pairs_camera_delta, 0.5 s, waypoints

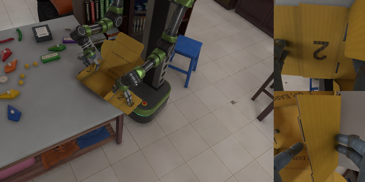R -291 -157 1426, 1 69 73, -79 -44 43, 61, tips 0 -39 138, 12 38 139, -12 39 139. L -102 33 1411, -9 64 76, -77 -53 35, 126, tips 0 75 145, 12 -74 147, -12 -73 146. Base. Camera 1886, 9 -63 -77

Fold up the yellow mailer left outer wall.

R: position x=-86 y=-76 z=+21 rotation rx=-13.1 ry=+15.3 rz=-2.5 grip=-17 thumb thumb_x=+0 thumb_y=+16 thumb_z=-8 index index_x=+0 index_y=-1 index_z=-1 middle middle_x=+0 middle_y=-2 middle_z=-2 | L: position x=+6 y=-4 z=-2 rotation rx=+0.3 ry=+0.2 rz=-1.0 grip=-12 thumb thumb_x=+0 thumb_y=-8 thumb_z=+3 index index_x=+0 index_y=+8 index_z=+3 middle middle_x=+0 middle_y=+11 middle_z=+5 | base forward=+0 left=+0 turn_left=+0.0
